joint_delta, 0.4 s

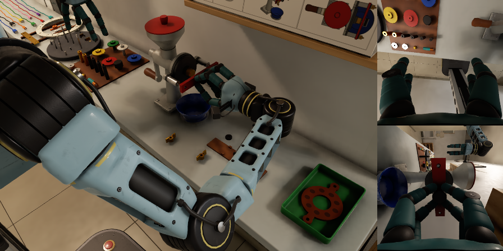R joints 15 31 -13 82 -56 77 92, 486 -132 152, 11 99 1, 1 -1 100, 7, tips 19 -13 130, 19 10 130, -19 10 130, -19 -12 131. L joints 90 65 -80 118 95 -99 143, 417 253 223, 0 0 -100, 0 -100 0, 112, tips 19 66 131, 19 -66 131, -19 -66 131, -19 66 131. Torso joints 703. Base. Camera -2 -539 595, 52 51 -69, 64 -76 -8

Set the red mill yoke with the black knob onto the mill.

R507484481509487476507493t500510496i500482491m500483491r500519490 B500500500
